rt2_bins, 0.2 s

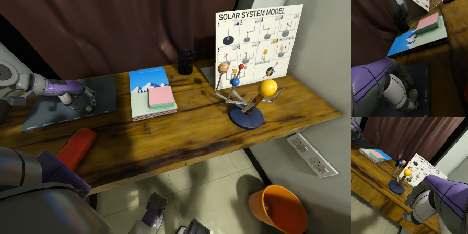R 400 -339 202, 17 20 -97, 62 74 26, 14, tips 15 32 125, 21 61 126, 4 61 126, -12 62 122. L 278 513 36, 0 0 -100, -97 23 0, 34, tips 15 -23 125, 24 -71 126, 6 -72 125, -10 -40 66. Base. Head 30 55. Camera 183 36 415, 50 29 -82, 50 -87 0

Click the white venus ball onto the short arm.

0 128 128 128 128 128 128 216 128 128 128 128 128 128 128 128 128 128 128 128 128 128 122 128 128 128 165 128 128 128 128 128 128 128 128 128 128 128 128 128 128 128 128 128
